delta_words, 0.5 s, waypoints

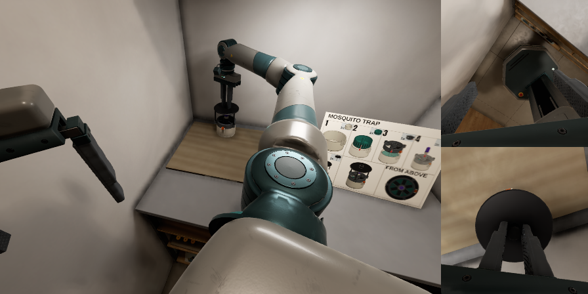R 31 431 801, 0 100 0, -75 0 66, 24. L -221 230 113, 0 100 0, 86 0 51, 128. Base. Head -64 42. Camera 621, 0 67 74, 100 0 0

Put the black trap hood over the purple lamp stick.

R up 14 tipaway 0 open 27 L down 1 B500500500
